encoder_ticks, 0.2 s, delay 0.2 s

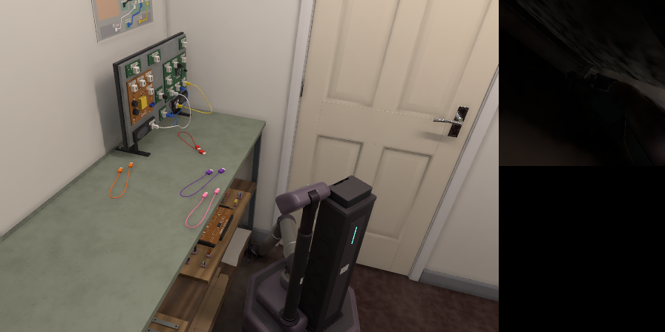R joints 36 98 18 65 -72 -58 9, 674 -71 -18, 61 31 -73, 65 33 69, 31, tips 69 88 87, 32 129 110, 5 138 116, -21 130 111, -46 109 96. Torso joints 12. Base. Camera -660 954 1667, 64 -55 -53, -62 -78 7
2456,3168,2249,2783,1234,1386,2154,31,69,88,87,32,129,110,5,138,116,-21,130,111,-46,109,96,12,0,0,2048

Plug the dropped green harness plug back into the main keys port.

2445,3177,2255,2761,1237,1388,2160,30,69,88,87,32,129,110,5,138,116,-21,130,110,-46,110,96,12,0,0,2048
